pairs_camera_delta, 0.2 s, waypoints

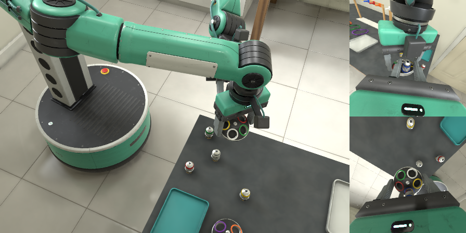R 146 20 784, -1 57 82, -92 32 -23, 80. L 134 -23 772, 1 97 -23, -100 1 0, 32. Camera 1548, 0 -60 -80

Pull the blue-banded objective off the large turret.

R: position x=+7 y=-4 z=+2 rotation rx=-0.2 ry=-10.3 rz=-14.2 grip=-10 | L: position x=+0 y=-1 z=+1 rotation rx=+0.1 ry=+2.5 rz=+3.3
